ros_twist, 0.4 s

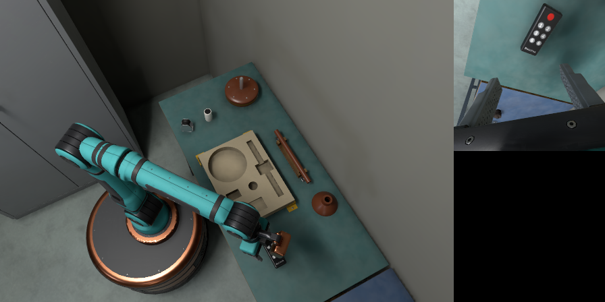R 424 -443 1029, 22 -24 -94, 74 67 0, 75. Camera 276 -624 2209, 14 41 -90, 91 -42 -5

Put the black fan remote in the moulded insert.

twist: {linear: {x: 0.030, y: 0.010, z: -0.069}, angular: {x: -0.20, y: -0.14, z: -0.64}}
gripper: {position: 0.075}
